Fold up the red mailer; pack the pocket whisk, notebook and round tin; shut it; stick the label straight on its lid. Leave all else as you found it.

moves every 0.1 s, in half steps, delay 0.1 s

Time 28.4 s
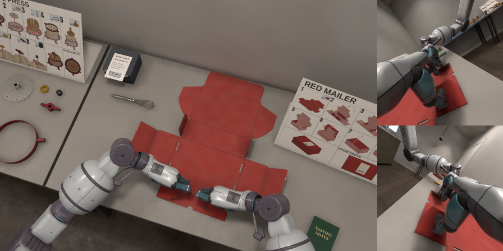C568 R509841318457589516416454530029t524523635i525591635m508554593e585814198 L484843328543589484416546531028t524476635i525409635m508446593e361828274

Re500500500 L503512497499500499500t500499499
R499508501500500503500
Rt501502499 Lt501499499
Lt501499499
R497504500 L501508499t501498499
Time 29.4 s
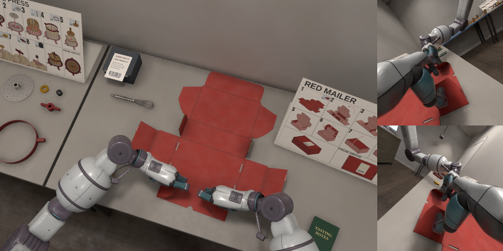C568 R513836317460590515415457531026t524526633i525591635m508554593e588811198 L480837329540591485415542531026t524474633i525409635m508446593e359826276

R552458483497500497500t500500501 L449456519500500503500t500501500
R553460482496500496500e535460485 L448460520503500506500
R549464483496500490500 L451464517504500510500
R545470484495500486500 L454468515505500514500
R536476486494500484500 L461474514505500517500
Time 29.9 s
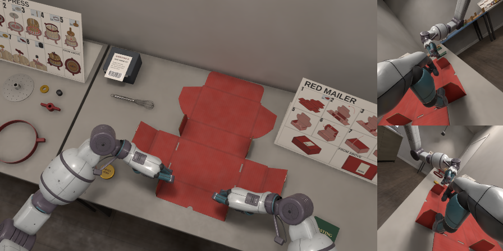C568 R526825312466593513413464532026t524526633i525591635m508554593e596801194 L467826334534593488412536532027t524475633i525409635m508446593e350819280

R526484490494498487500 L474484510502500514500
R517490495495498491500 L484492506502502509500
L493496504
L499498501
hold
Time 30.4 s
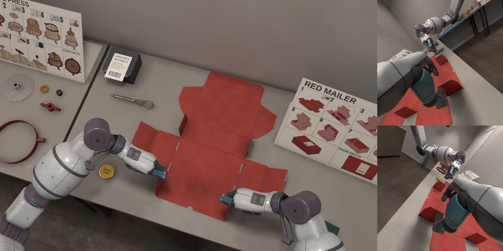C568 R532822310474596509410472533026t524526633i525591635m508554593e600795194 L461823336526596491410528533027t524475633i525409635m508446593e346813284

hold
Lt500500502i500499503m500500501
Lt500506510i499491512m499499514
Lt501520519i501476519m498488538
Lt499531517i503470514m497454555
Lt500531508i506477506m498429544
Lt497519500m499439520
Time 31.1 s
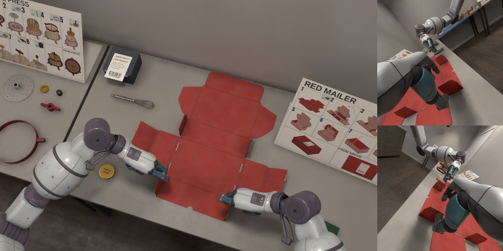C568 R532822310474596509410472533026t524526633i525591635m508554593e600795194 L461823336526596490410528533066t525494652i525384654m506432634e346813285

Li503494499
Lm500489499
Li500497499
hold
hold
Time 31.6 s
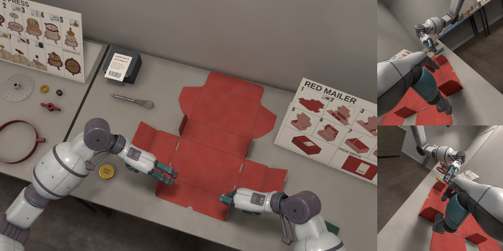C568 R531822310474596509410472533026t524526633i525591635m508554593e600795194 L461823336526596490410528533119t522513652i530370653m505370654e346813285

hold
Rt500499502i499502504m500500502
Rt500491512i499512514m499502518
Rt499477519i502526519m498519544
Rt501467515i503528513m497557555
Rt500470506i506521504m498570539
Rt498483500m500546516
Ri503506499m500524501
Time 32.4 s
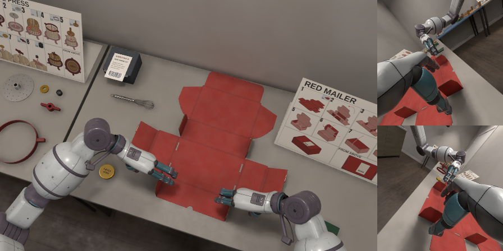C568 R531822310474596509410472533101t525493653i527624655m505604653e600795194 L461823336526596490410528533119t522513652i530370653m505370654e346813285

Rm500510499
Rt499500500
hold
Rm500501500
hold
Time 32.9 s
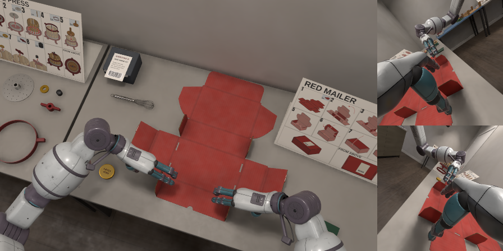C568 R531822310474596509410472533119t521486652i530630654m506630654e600795194 L461823336526596490410528533119t522513652i530370653m505370654e346813285

R500500500501500499500t500502500i500498500m500497500 L501500501t500499501i500502501m500502500
R497500497506502495500t500505501i500495501m500494500 L508498503500500503500
R493500493512502489500t500506501i500495501m500493500 L518494508503500506500t500495501i500504501
R491498490515502487500t500507501i500493500m500494500 L529488514502500509500t500496501i500503500m500504500
R492498491515502487500t500509500i500493500m500494500 L537484518504500510500t500494501m500502500
R490500492513504488500t500510500i500492500m500494500 L547482522506500513500t500483503i500506501m500506500
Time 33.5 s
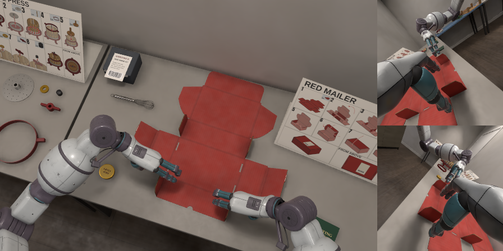C568 R530822309482597518408477532107t522494653i530621655m506622654e601794191 L466821338522597491409523534112t522509653i530379656m505373654e350812288

R490500492513504488500t500505500m500494500 L555480526505500514500t500497500i500495498m500502500
R492500491515502487500t500505500i500493500m500492500 L559482527505500514500t500498499i500496498m500505500
R492500491515502487500t500507500i500492500m500490500 L561488526505498514500t500501498i500497497m500506500
R489500491515502487500t500510500i500490500m500489500 L560498522506500513500i500501497m500510500
R489500491516502485500t500511500i500490500m500489500 L558506520507500510500t499495500m500505500
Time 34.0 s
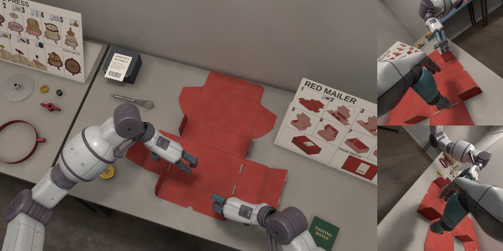C568 R529822307495595530407485532083t522506653i530609655m506609654e603792186 L480818345509600496406509534098t522501653i529383657m505381654e365808302

R489500491516502485500t500511500i500489500m500490500 L559516517504500507500m500505500
R491502490515502487500t500511500i500489500m500489500 L559522517503500506500i500503500m500503500
R492504491515502487500t500510500i500489500m500489500 L556526514504500504500t500495501i500505501m500502500
R492504494513504488500t500509500i500489500m500489500 L552528513504500504500t501487500i500510501m500504500
R492506494513502488500t500509500i500489500m500489500 L541532509t500499500i500502500m500501500
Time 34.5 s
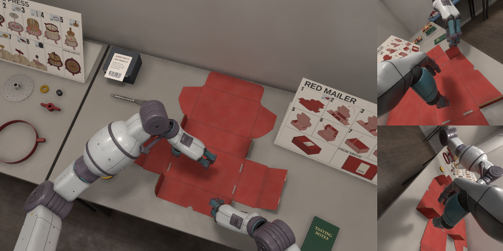C568 R527822306508590543406493533049t522522653i530592655m506592654e603792182 L495823349502600499406502535086t521494654i529388655m506387654e381806308

R493506493512502489500t500509500i500495500m500495500 L528536507501500501500t500495500i500505500m500503500
R493506493510502491500t500509500i500495500m500495500 L517542504501498501500t500507500i500497500m500499500
R493506495509502492500t500510500i500495500m500496500 L508546503
R495508497507500493500t500505500i500495500m500495500 L503548500
R497508497506500495500t500503500i500494500m500495500 L500546500
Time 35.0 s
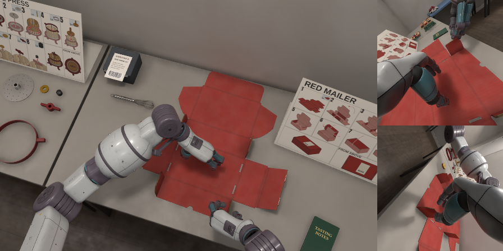C568 R525824304517584551406498534024t522536653i530581655m506581654e602793178 L501834351500600499406500534085t522494654i529389655m506389654e388808307

R497510497504500496500t499504500i500494500m500495500 L500542500
R497512497503500497500i500494500m500495500 L500538500
R499512499t500504500m500496500 L500532500
R500514500501500499500t501504499i500496499m500499500 L500526500
R500516500t501514496i500490497m500496499 L500522500
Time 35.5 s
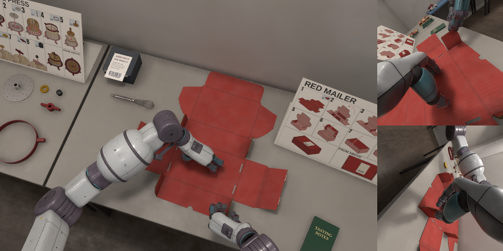C568 R525826304519582554406500534012t521541653i530573655m506574654e602795177 L501844351500600499406500534086t522495654i529389655m506388654e387812304

R500518500t500502500i500499500m500497500 L500522500
R500520500t500501500i500499500m500499500 L500532500t500498500m500501501
R500522503t501507498i500495498m500498499 L499538501t500493500i500503500m500502500
R501520504t502520493i499486495m500493497 L497540500t500489500i500505500m500503500
R503518506t502520492i499487495 Lt500490500m500502500
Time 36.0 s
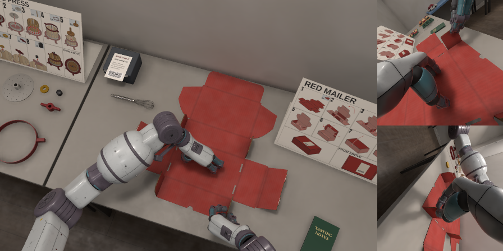C568 R524831303519582554406500534000t521549651i530568653m506571653e600796175 L502845351501600500406500534087t522497653i529390655m506390654e388812304

Rt503516494 Lt500492500i500503500m500501500
Rt504518493i500486494 Lt500493501i501502501m500500501
Lt500494501
Rt506526488i500480491m501492496 Lt500495501i501501500
R504514507t506529487i500479491m501491496 Lt500496501
Rt506529486i500478490 Li501500500
Rt506529486 Lt500497500m500499500
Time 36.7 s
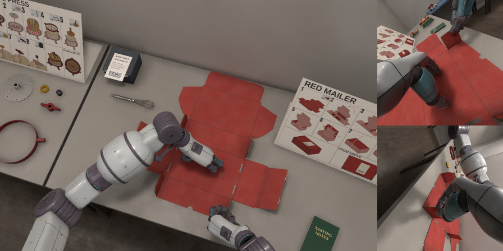C568 R524831303519581555406499534000t521551651i530567653m506569653e600796175 L502845351501600500406500534087t521497653i529390654m505390654e388812304

L497540503m500499501
hold
hold
hold
R512504522486502505500 Li501499500
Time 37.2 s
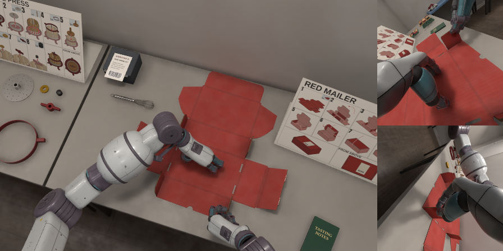C568 R524831303519582555406499534000t521551651i529567653m506569653e600797175 L501845351501600500406501534087t521497653i529390655m506390654e388812304

R516494539473502508500
R520488552468500510500
R523492555468500510500
R522496558468500510500
R525502561468500510500
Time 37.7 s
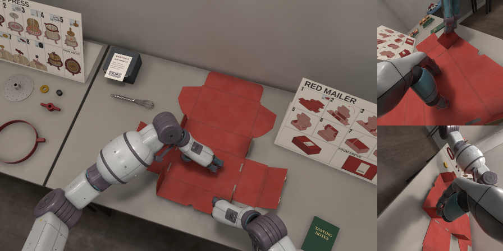C568 R526827310512593535406499534000t521551651i529567653m506569653e601796189 L501845351501600501406501533087t521497653i529389654m505389654e388812304

R526508562468500510500
R525516561468500510500
R524524559468500510500
R522526558468500510500
R521530554468502507500
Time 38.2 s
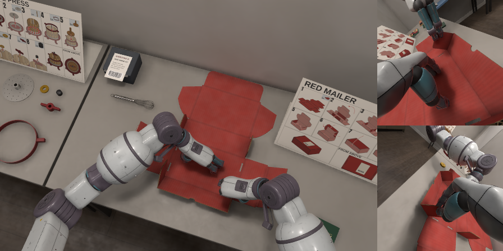C568 R531825321501600507406499534000t522551651i529567653m506568653e596796210 L501845351501600501406500533087t521497653i529389654m505389654e388812304

R520536549468502507500
R519542545468500510500
R518550543468500510500
R515550540470500508500
R512552532471498507500 L497540500499502501500
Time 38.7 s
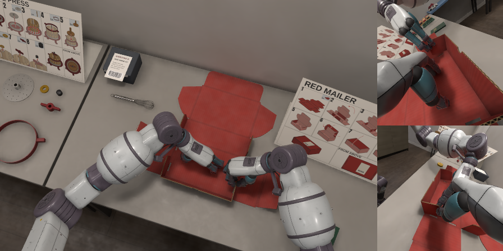C568 R534829332491597479406498535000t522551651i529567653m506569654e589795230 L501845351501600501406500533087t521497653i529389654m505389654e388812304

R508544517481498503500
R504528504
hold
hold
Lt500498501
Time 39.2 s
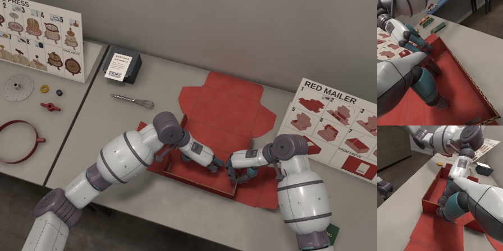C568 R536833335488594469406499534000t521551651i529567653m506569653e584795238 L501845351501600501406500534087t522497653i530389654m505389654e387812304

R500522497499500499500
hold
Rt504522490i500484493m500492496
Rt501508497i500494498m500497499
Rt500499500i499500500m500501500
Ri500501500
Ri500501500m500501500 L497540500
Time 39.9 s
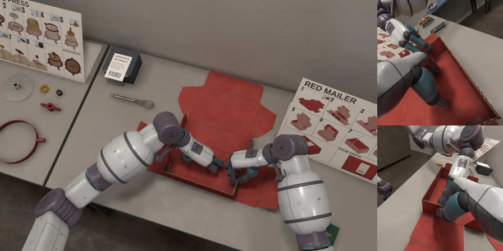C568 R536834335488594469406499535000t520550651i529568654m506570654e584795238 L502845351500600501406500534087t522497653i530389654m505389654e388812304

Rt500500499m500501500
Rt500498500i500502500m500503500
Rt500491501i500508500m500507500
Rt500485502i500514500m500510501
Ri500511501m500509501
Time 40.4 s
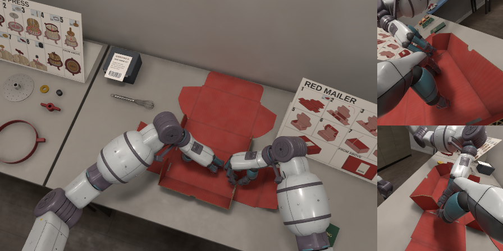C568 R536835334489594469406500534007t521546651i529572654m506574654e584795237 L502845351501600501406500534087t522497653i530389654m505390654e388812304

hold
hold
Rt501499501
R501504504
R503502506
R502500509
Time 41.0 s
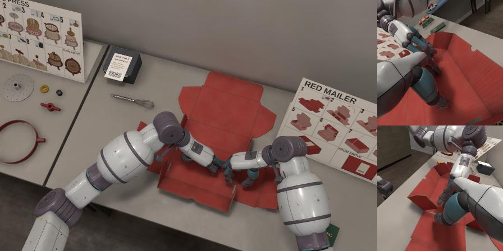C568 R535835334489594469406500534030t521533653i529583655m506583655e584795237 L502845351501600501406500534087t522497653i530389654m506390654e388812304

R504500513
R507500526500500500500
R513498542
R518496556501500499500
R522496561e483472547
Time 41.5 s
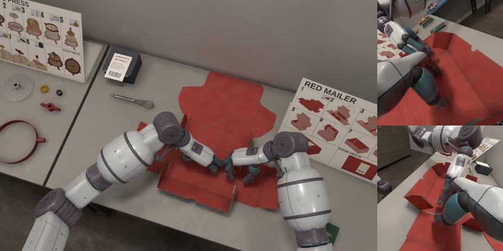C568 R537833339488594469406500534029t522533653i529583655m506583655e582794242 L502845351501600501406500534087t522497653i530389654m505390654e388812304

R518496556501500499500
R517498549
R512500537501500499500
R507500526
R504504513501500499500
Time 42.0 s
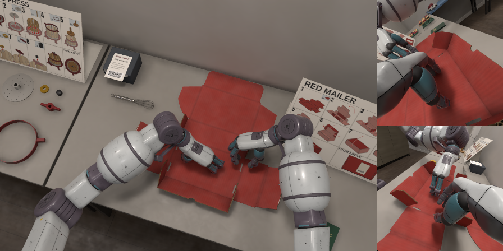C568 R542831351489595470406500534029t522533653i529583655m506583655e577788253 L502845351500600501406500534087t522497653i530389654m506390654e388812304

hold
hold
hold
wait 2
R501506507
R502510509
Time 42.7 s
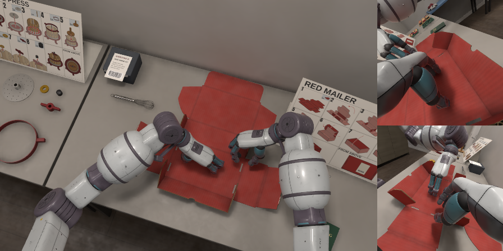C568 R542831352489595471406500534029t522533653i529583655m506583655e577787253 L502845351500600501406500534087t522497653i530389654m506390654e388812304

R502510509
hold
hold
R507504523t500501500i500499500m500499500
R515504543500498500500t500505499i500497499m500498499
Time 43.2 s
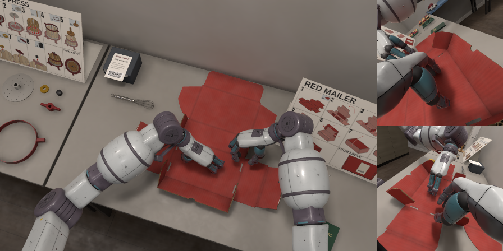C568 R542832353489595471406500534029t522533653i529583655m506583655e576787254 L502845351501600501406500534087t522497653i530389654m506390654e388812304

R514504552t501516496i500489497m500495498
R514506549t500502500i500497500m500497500
R516506545t499500501i500498501m500497501
R515504543t499497502i500500501m500497501
R515506543t500502500i500496500m500496500
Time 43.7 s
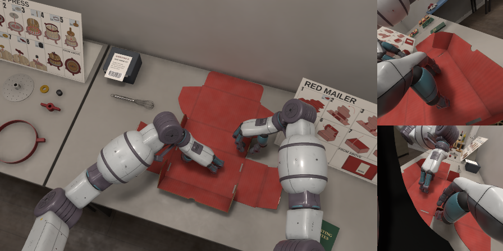C568 R546832364489595471406500534018t522540653i529578654m506579654e568780266 L502845351500600501406500534087t522497653i530389654m506390654e388812304

R513504542t500504500i501496500m500495500
R510506529t500504500i501496500m500495500
Rt500503500i500496500m500495500
Rt500503499i500498499m500499499
Rt501512496i499492497m500496498
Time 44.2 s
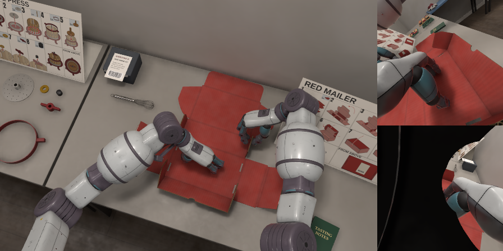C568 R548832371489595471406500534008t522543653i530572654m506572654e561773275 L502845351500600501406500534087t522497653i530389654m506390654e388812304

Rt500500501i500500501m500499500
Rt500498501i500503501m500501501
Rt501509497i500495498m500498499
Rt503526490i499483493m501491496
Rt504533485i499478491m501488495
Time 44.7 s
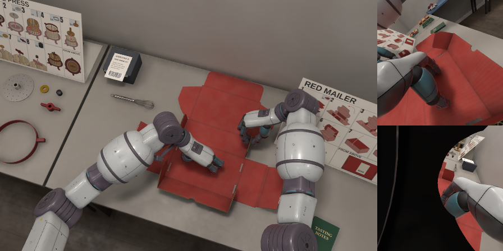C568 R549832371490595471406500534002t522548652i530570654m506570654e561773275 L502845351500600501406500534087t522497653i530389654m506390654e388812304

R503504503i500479491
R504504504m500489495
Rt504531485
hold
R500504500500500500500
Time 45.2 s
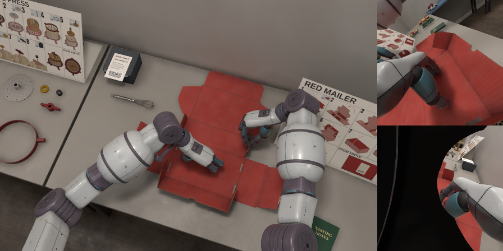C568 R549832371490595471406500534000t524550652i537566653m506567653e561773275 L502845351500600501406500534087t522497653i530389654m506390654e388812304

R496498490510500496500
R493492480519498494500e565540428
R490490468525498491500
R486490461527500492500
R485492457530500492500i492480490
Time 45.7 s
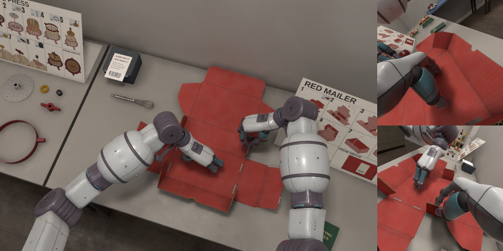C568 R548830368495599484406501534000t524550652i537566653m506567653e573780262 L502845351500600501406500534087t522497653i530389654m506390654e388812304

R484494452532498493500
R483498454530498492500
R484502455530500492500t508532484i500480490
R484506455532500490500
R483510454532498490500
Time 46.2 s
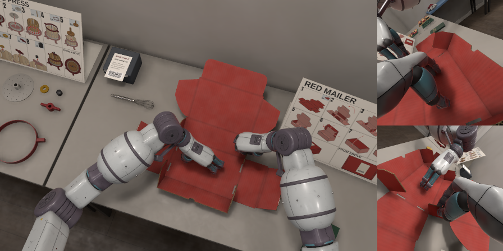C568 R544828358506599514406501534000t519550651i528567653m505567653e587791238 L502845351500600500406500534087t522497653i530389654m506390654e388812304

R483516454530498492500
R484522455530500492500 Li499500500
R484526458530500492500
R484532458529498490500
R486538461530498489500e513518419
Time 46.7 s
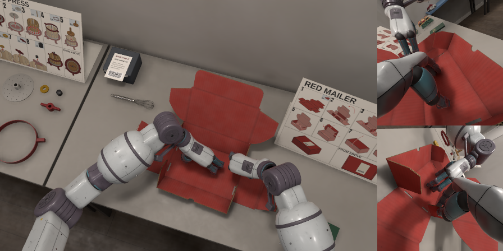C568 R541830348516589543406500534000t519550651i529568653m505567653e593798215 L502845350500600500406500535087t522497653i531389654m506390654e388812304

R486542464532500490500
R490538471523500493500 L497532503
R494526484510500496500t509532485i500479490 L498516504
L497496505t500498500
L493472507i500499500m500499501
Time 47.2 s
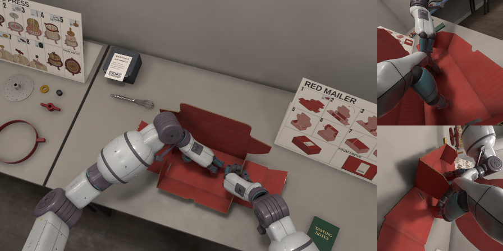C568 R538836341523574564406500534000t520551651i529567653m505567652e595803198 L502845350500600500406500535087t522497653i530389654m506389654e388812304

L488448505500496500500t500501500i500498500m500498500
L483436505497496500500
L479436503490492498500t500503500i500497500m500497500
L474440504481484493500t500503500
Rt510532485m501491497 L469446504472476487500t500503500i500497500m500497500
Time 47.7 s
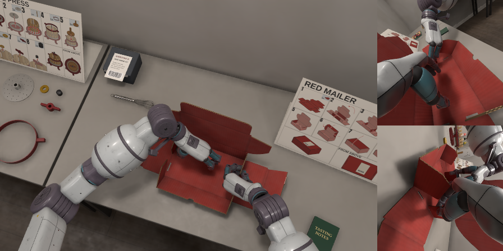C568 R538836341523574564406500534000t520550651i529567653m505567652e595802198 L498831352501600498405502531090t522497654i530387654m506387655e385808307

L464450502465470485500t500504500i500497500m500497500
L465456500463468485500i500497500m500497500
L467460500464468484500t500503500i500496500m500496500
L469468498464470484500t500502500
L470476500465472485500t500503500i500497500m500497500
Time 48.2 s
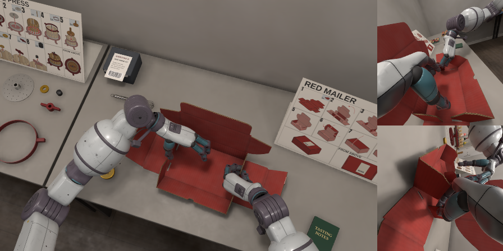C568 R538836341523574564406500534000t520551652i529568653m506567653e595802198 L490817351518594471402519502100t522502653i530382655m506382655e377811302

L474484501465470485500t500503500i500497500m500497500
L474492501464468487500t500503500i500497500m500497500
L473498500461468484500t500503500i500498500m500497500
L473504500460464482500t500503500i500498500m500497500
L475512499456462481500t500503500i500497500m500497500
